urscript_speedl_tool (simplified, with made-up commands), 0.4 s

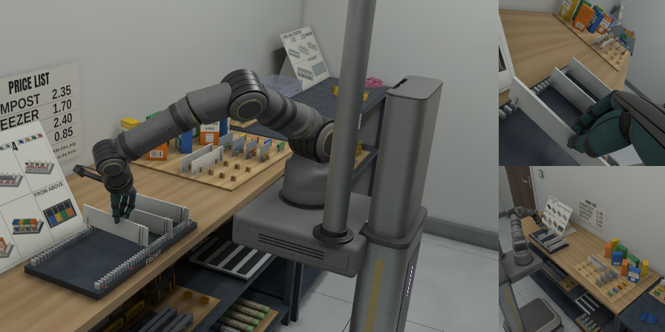R -269 663 1313, -18 98 0, 41 8 91, 0, tips 11 31 105, 17 43 104, 4 43 103. Base. Camera 757, 2 36 93, 100 -6 0

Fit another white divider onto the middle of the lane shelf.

speedl(in_tool([-0.005, 0.004, 0.028, 0.00, 0.00, 0.00]), a=5)
rq_move(255)
set_thumb([0.000, 0.000, 0.000])
set_index([0.000, 0.000, 0.000])
set_middle([0.000, 0.000, 0.000])
set_base([0.000, 0.000, 0.000])
